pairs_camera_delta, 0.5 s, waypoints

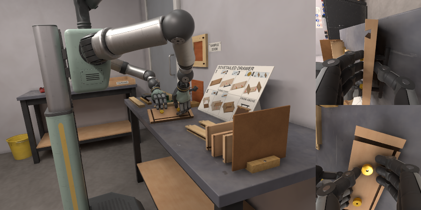R 115 20 1139, -5 69 72, 53 63 -56, 27, tips 0 -23 145, 23 21 147, 0 22 147, -23 22 146. L 20 23 1165, 19 67 -72, -3 74 68, 12, tips 0 16 145, 23 -14 146, 0 -14 146, -23 -13 146. Base. Camera 1141, -7 -97 -22

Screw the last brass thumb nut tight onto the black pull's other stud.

R: position x=+1 y=-2 z=+2 rotation rx=-2.5 ry=+0.5 rz=-0.3 grip=-10 thumb thumb_x=+0 thumb_y=+4 thumb_z=+0 index index_x=+0 index_y=-5 index_z=+0 middle middle_x=+0 middle_y=-5 middle_z=+0 ring ring_x=+0 ring_y=-5 ring_z=+0 | L: position x=+0 y=+0 z=+0 rotation rx=-0.1 ry=+0.1 rz=-0.1 grip=-12 thumb thumb_x=+0 thumb_y=-20 thumb_z=-9 index index_x=+0 index_y=+12 index_z=-5 middle middle_x=+0 middle_y=+10 middle_z=-4 ring ring_x=+0 ring_y=+11 ring_z=-5 | base forward=+0 left=+0 turn_left=+0.0
